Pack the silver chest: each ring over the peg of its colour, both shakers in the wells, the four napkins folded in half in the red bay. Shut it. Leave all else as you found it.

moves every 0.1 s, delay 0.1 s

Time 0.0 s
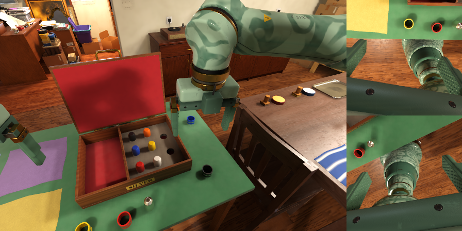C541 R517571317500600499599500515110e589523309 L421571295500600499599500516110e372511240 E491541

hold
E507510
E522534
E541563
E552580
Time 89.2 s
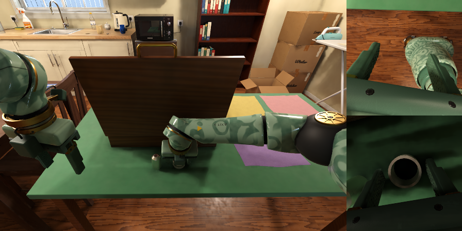C536 R505624348500595530600500500063e568550302 L440579308500600500598500480072e379526268 E500535

R500499499500500500495
hold
R500499500500500500495
hold
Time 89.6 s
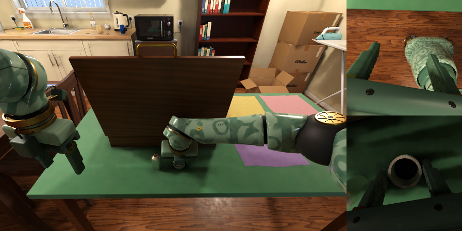C536 R505624348500595530600500500053e568550302 L440579308500600500598500480072e379526268 E500535

R500500499500500500495
R500500499
R500500499500500500495
hold
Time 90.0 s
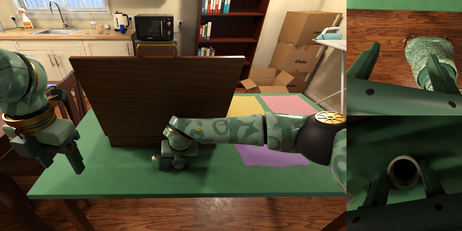C536 R505624348500595530600500500044e568550302 L440579308500600500598500480072e379526268 E500535

hold
hold
R500494498 L501501503500500500495
R500488496 L503504508
R500480494e506491500 L506506512501499500495
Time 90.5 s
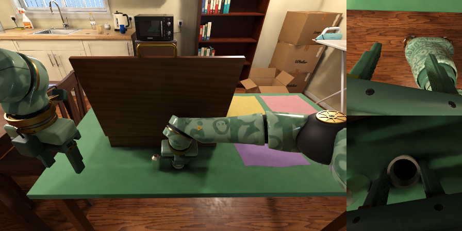C536 R505622348500595530600500500043e568549302 L440580309500600500598500480067e379526269 E500535

R501474492 L508508516502498500500
R503468489 L513510519502498500495
R507464486 L517511521503498500500
R513465483 L520512521504497500495
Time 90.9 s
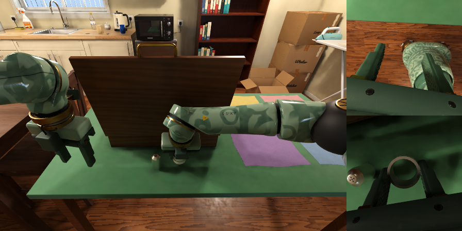C536 R506611344500595531600500500043e572543302 L445584317500600502599501483058e383527274 E500535

R519468482 L521512520504497499500
R524472481499501500500 L523511519504497499500
R527475480499502500500 L524511519504496499500
R529478479499503500500 L525511518504496500500
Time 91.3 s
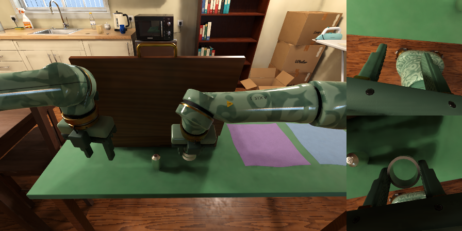C536 R515598336500595530600500500043e582533299 L454589326500600507599501488053e391529283 E500535

R530480478499503500500 L526510517505497500500
R530482476 L527509515505497499500
R530484475500503500500 L527509514504496499500
R530486473500503499500 L528508513504496499500
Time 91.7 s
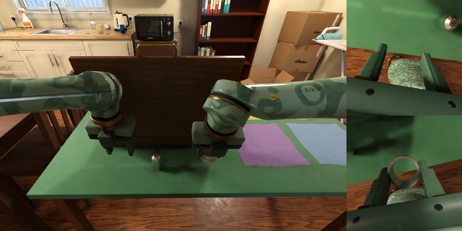C536 R527589326501595530600501496043e595527293 L465594333500599512600501493053e400531290 E500535

R530488472499503499505 L528508513504497499500
R529489472499503500500 L528508512504497499500
R528489472499502500500 L528508511503498500500
R525491474499502500500 L525507509502498500500
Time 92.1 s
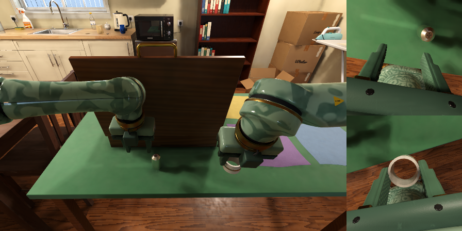C536 R540584315502595530600500492043e608524284 L478598338500599517600500498053e411533296 E500535

R521493479 L520505507502498499500
R515495484 L515503505502499499500
R510496489 L511502504
R506498494 L506501502501500500500
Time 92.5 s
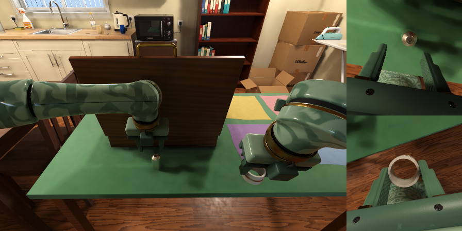C536 R548582307502596530600500491043e617523276 L486600341500598519600500500053e420535299 E500535

R502499498
hold
hold
R501502503500501500492 L500502500
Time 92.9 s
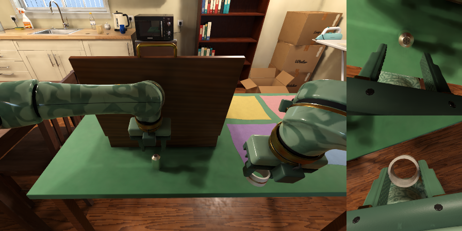C536 R549581306503596529600500491043e618523274 L487600342500598520600500500053e421535300 E500535

R503504508 L500506501
R505507513 L500510501
R506510517 L501513502
R507514521 L501516502
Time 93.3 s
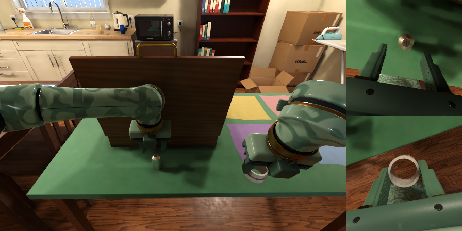C536 R551584310503596529600500490043e619524274 L487604342500598520600500500053e422536300 E500535

R508516524 L501519503
R509516526 L501521504
R509515526 L501520503
R508514523 L500517503
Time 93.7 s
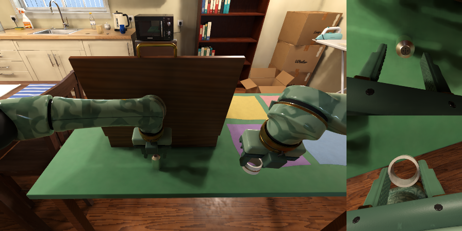C536 R554591321503596529599500490043e618528276 L487612344500598520600500500053e423542300 E500535

R506512518501500499500 L500514502
R504508514 L500511501
R503505510 L500507501
hold
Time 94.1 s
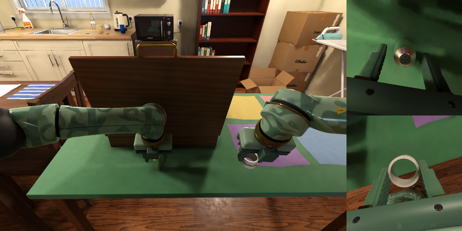C536 R556596329503596529599500490043e617531278 L488618345500598520600500500053e425546301 E500535

hold
R500499499
hold
L500500500500500500492
hold
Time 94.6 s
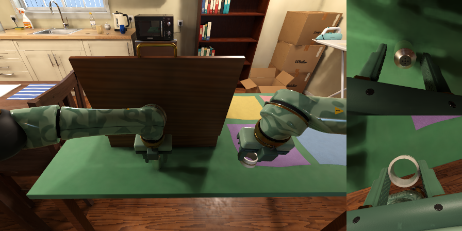C536 R557596330503595530600500490043e617532278 L488618345500598520600500500053e425547301 E500535

L500499499500500500492
L500499499500500500492
L499499500500500500492
R500499500 L500500500500500500492
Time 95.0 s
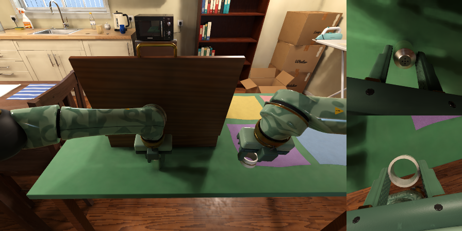C536 R557596330503595529599500490043e617532278 L488619345500598520600500500037e425547301 E500535

L500500499500500500492
hold
hold
L500500499500500500492
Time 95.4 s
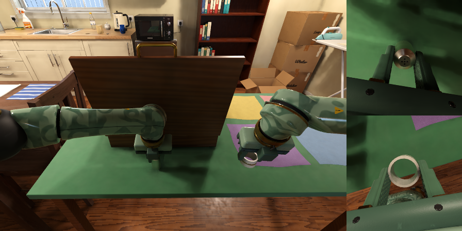C536 R557596330503595529599500490043e617532278 L487619345500598520600500500030e425547301 E500535

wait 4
R499498498 L500495498
R499497497 L500489497
R499495496 L500482497
R499495495 L500477495
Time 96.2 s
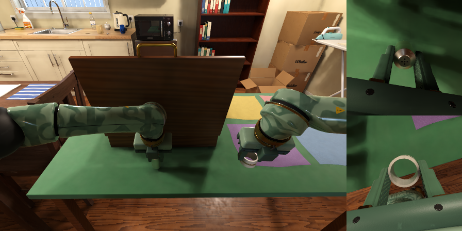C536 R556595329503595530599500490043e617532278 L487616344500598520600500500030e424546301 E500535

R498493494 L498471493
R498492493 L496468490
R498492492 L491469487
R498492492 L487471485
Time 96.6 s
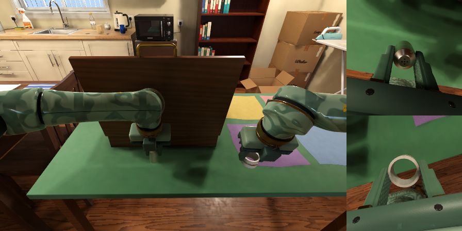C536 R556593327503595530600500490043e618530277 L486604341500598520600500500030e421538300 E500535

R498491492 L484473483
R498491492 L481476482
R498492492 L479478481
R498492493 L478480481
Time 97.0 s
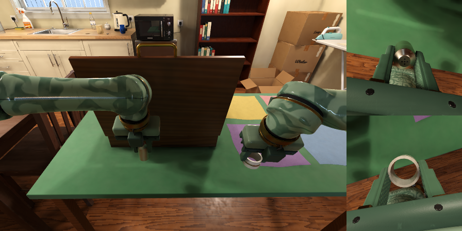C536 R555589323503595530600500490043e618529276 L479593334500598520600500500030e413530296 E500535

R497492493 L477482480
R497492492 L476483479
R498492492 L475485479
R498491493 L474488479
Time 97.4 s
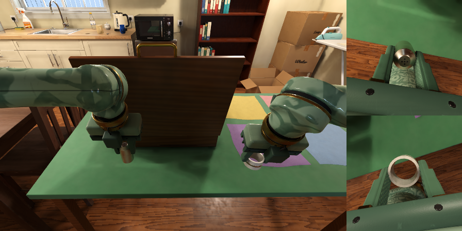C536 R554586320503595530599500490043e618527275 L469585326500598520600500500030e402525290 E500535

R498492493 L473490479
R498492492 L473491479
R498493493 L476492481
R498494494 L481493484
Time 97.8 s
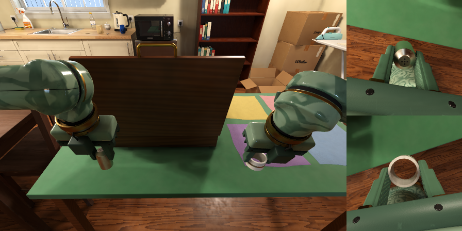C536 R553583317503595530600499490043e619525274 L457581317500598520600500500030e391523281 E500535

R499496496 L486495488
R500497498 L490497492
R500498499 L494498496
R500498499 L498499498
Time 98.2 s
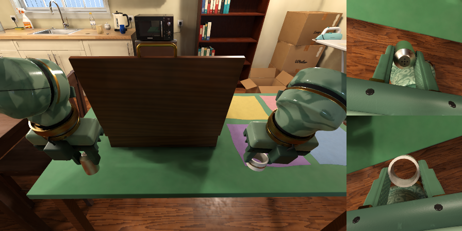C536 R553581316503595529600499490043e619524274 L452579313500598520600500500030e384522274 E500535

L500500499500500499500
hold
L500499500
hold
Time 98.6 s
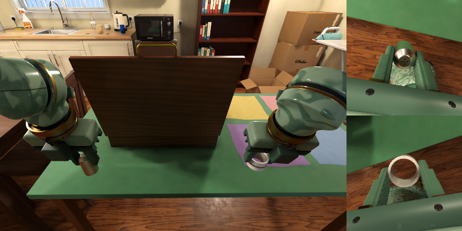C536 R553581316504595529600499490043e619524274 L451579313500598520600500500030e384523274 E500535

B500497500
B501492500
B502486500
R501500500500500501500 B502481500
B502475500
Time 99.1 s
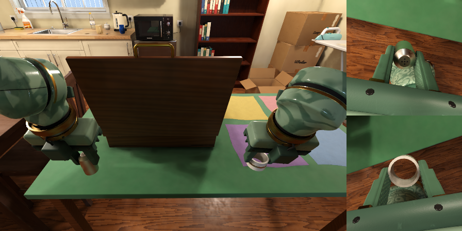C536 R553581316504595530599499490043e619524274 L452579313501598520600499500030e384523274 E500535

B503470500
B504465500
B504460500
B504455500
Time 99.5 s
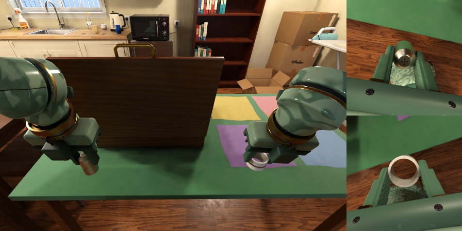C536 R553581316503595530600500490043e619524274 L452579313500598520600500500030e384523274 E500535

B505451500
B505447499
B506444499
R501500499 B506440500
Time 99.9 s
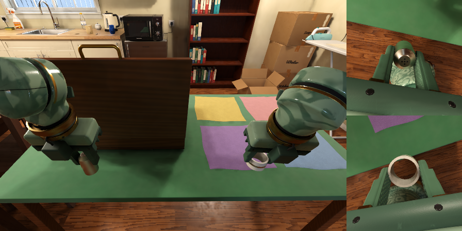C536 R553581316503596529600500490043e619524274 L452579313500598520600500500030e384523274 E500535

B506437500
B506435500
B507433500
B507431500
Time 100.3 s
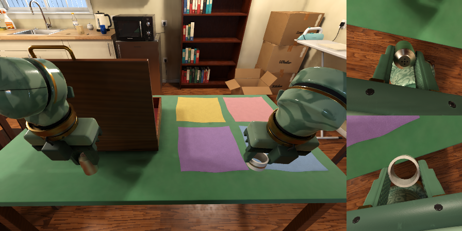C536 R553581316503596529600500490043e619524274 L451579313500598520600500500030e384523274 E500535

B507430500
B507429499
B507429499
B507430500
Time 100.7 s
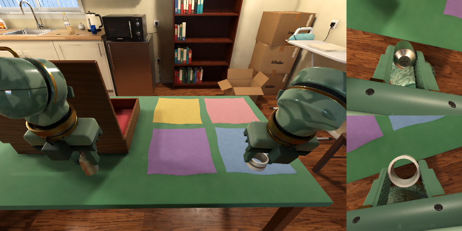C536 R553581316503596529600500490043e619524274 L451579313500598520600500500030e384523274 E500535

B507430500
B507431500
B507433500
B507435500
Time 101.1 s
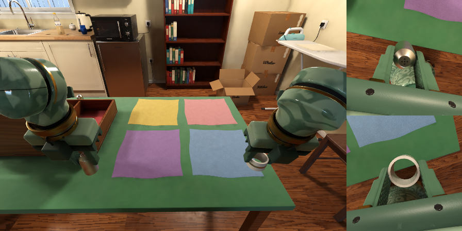C536 R553581316503596529600500490043e619524274 L451579313500598520600500500030e384523274 E500535

B506438500
B506441499
B506443499
B505447500
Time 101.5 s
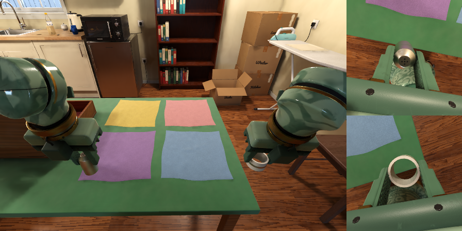C536 R553581316503596529600500490043e619524274 L451579313500598520600500500030e384523274 E500535

B505452500
B504456500
B504460500
B503465500
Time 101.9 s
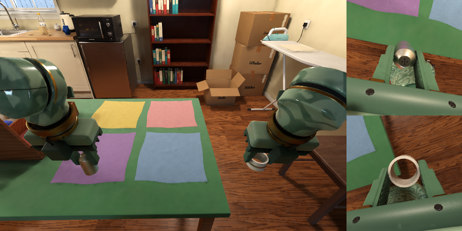C536 R553581316503596529600500490043e619524274 L451579313500598520600500500030e384523274 E500535

B503471500
B503476500
B502481500
B501487500
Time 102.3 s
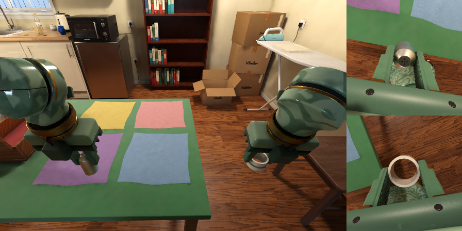C536 R553581316503596529600500490043e619524274 L451579313500598520600500500030e383523274 E500535

B501492500
hold
B500496505
B500492512
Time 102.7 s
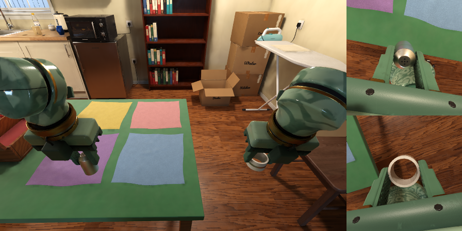C536 R553581316503596529600500490043e619524274 L451579313500598520600500500030e384523274 E500535

B500486519
B500481525
B500476532
B500471538
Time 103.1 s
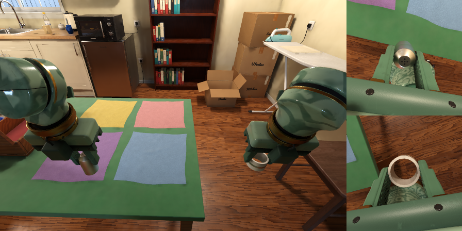C536 R553581316503596529600500490043e619524274 L451579313500598520600500500030e384523274 E500535

B501466544
B502462550
B502458556
B502454561
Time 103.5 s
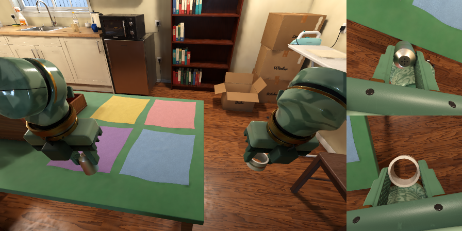C536 R553581316503596530600500490043e619524274 L451579313500598520600500500030e384523274 E500535

B502450566
B502447570
B503444574
B504442577
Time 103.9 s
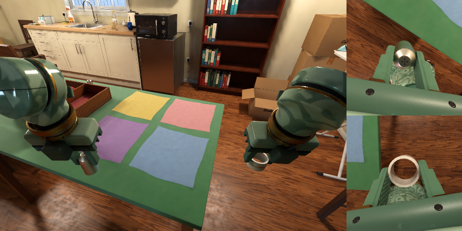C536 R553581316503596529600500490043e619524274 L451579313500598520600500500030e384523274 E500535

B504440579
B504439582
B504437584
B504436585
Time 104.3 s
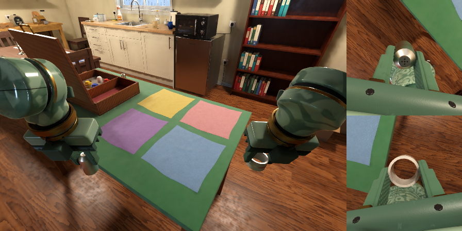C536 R553581316503596529600500490043e619524274 L451579313500598520600500500030e384523274 E500535

B504436585
B504436584
B504436584
B504437583
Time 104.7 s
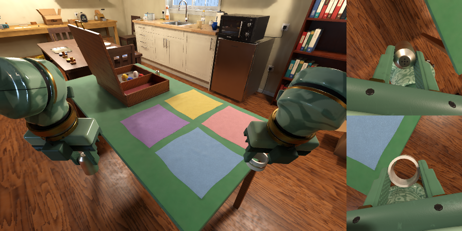C536 R553581316503596529600500490043e619524274 L451579313500598520600500500030e384523274 E500535

B504439582
B504441579
B504443576
B503445573
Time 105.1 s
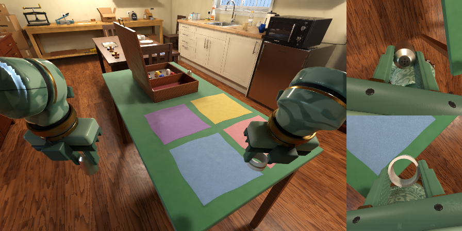C536 R553581316503596529600500490043e619524274 L451579313500598520600500500030e384523274 E500535

B502448569
B502451565
B502454560
B502458555
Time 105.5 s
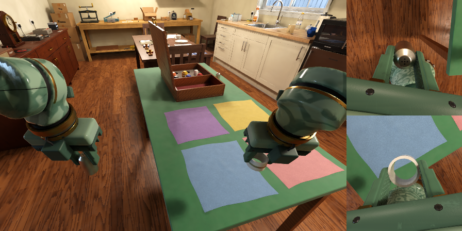C536 R553581316503596529600500490043e619524274 L451579313500598520600500500030e383523274 E500535

B501463549
B501468543
B501472537
B500477531
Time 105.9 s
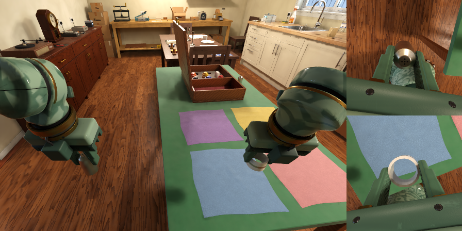C536 R553581316503596529600500490043e619524274 L451579313500598520600500500030e383523274 E500535

B500482524
B500487517
B500492511
hold
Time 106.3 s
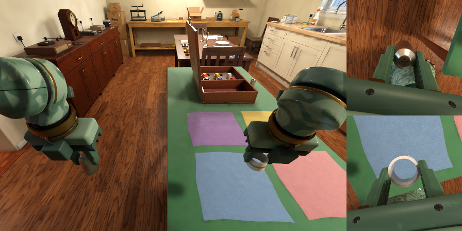C536 R553581316503596529600500490043e619524274 L451579313500598520600500500030e384523274 E500535

hold
hold
B500498500
B500494501
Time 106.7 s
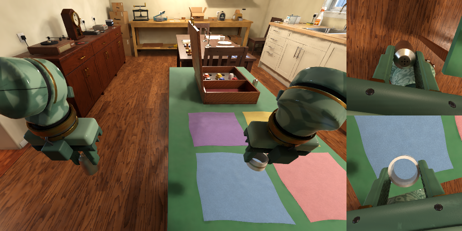C536 R553581316503596529600500490043e619524274 L451579313500598520600500500030e384523274 E500535

B500488501
B501482500
B501475500
B501470500
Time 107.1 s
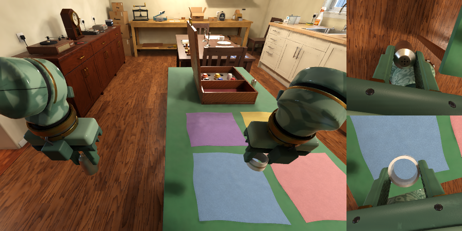C536 R553581316503596529600500490043e619524274 L452579313501598520600499500030e384523274 E500535

B500465501
B501460501
B501454501
B501450500
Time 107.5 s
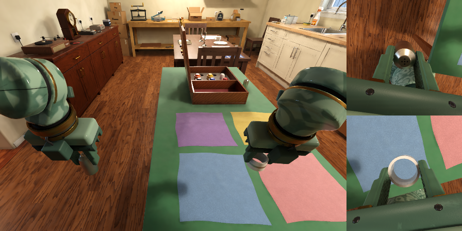C536 R553581316503596530600500490043e619524274 L452579313500598520600499500030e384523274 E500535

B501447500
B501444500
B502440501
B502437501
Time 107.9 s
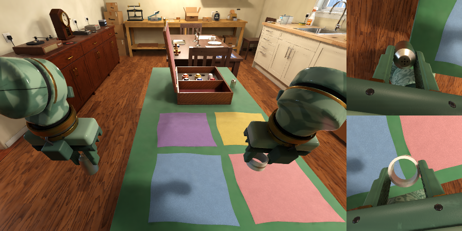C536 R553581316503596529600500490043e619524274 L452579313500598520600500500030e384523274 E500535

B501435501
B501434501
B502434501
B502434500
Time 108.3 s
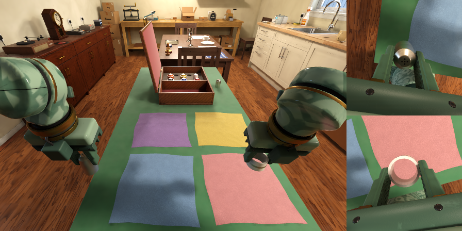C536 R553581316503596529600500490043e619524274 L451579313500598520600500500030e384523274 E500535

B501433500
B501434501
B502436501
B502438501
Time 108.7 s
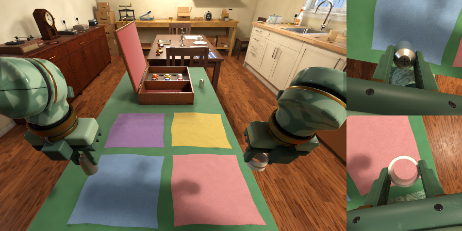C536 R553581316503596529600500490043e619524274 L451579313500598520600500500030e383523274 E500535

B501440501
B501443500
B501447500
B501451501
